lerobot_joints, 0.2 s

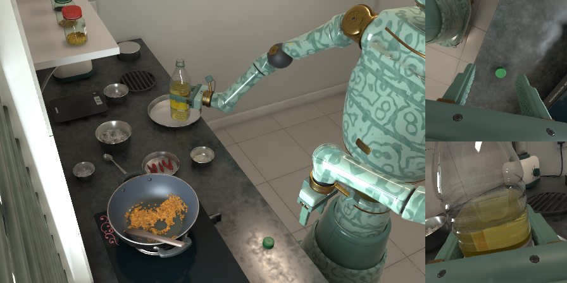R joints 34 47 -80 36 112 65 143, 476 -683 128, 72 -70 0, -70 -72 0, 70. L joints 74 32 -89 102 -138 103 141, 418 118 216, 0 0 -100, 98 21 0, 57. Torso joints 500. Camera 1022 610 1107, -37 -65 -66, -89 45 5
{"right_j1.pos": 34.1, "right_j2.pos": 47.5, "right_j3.pos": -80.5, "right_j4.pos": 36.2, "right_j5.pos": 112.3, "right_j6.pos": 64.7, "right_j7.pos": 142.7, "right_grip.pos": 64, "left_j1.pos": 74.1, "left_j2.pos": 31.5, "left_j3.pos": -89.0, "left_j4.pos": 102.1, "left_j5.pos": -138.2, "left_j6.pos": 102.6, "left_j7.pos": 141.2, "left_grip.pos": 52, "t1.pos": 499.7}

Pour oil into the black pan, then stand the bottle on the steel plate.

{"right_j1.pos": 33.9, "right_j2.pos": 47.1, "right_j3.pos": -80.6, "right_j4.pos": 35.9, "right_j5.pos": 112.1, "right_j6.pos": 64.2, "right_j7.pos": 143.5, "right_grip.pos": 100, "left_j1.pos": 74.2, "left_j2.pos": 31.5, "left_j3.pos": -89.0, "left_j4.pos": 102.1, "left_j5.pos": -138.2, "left_j6.pos": 102.7, "left_j7.pos": 141.2, "left_grip.pos": 52, "t1.pos": 499.4}
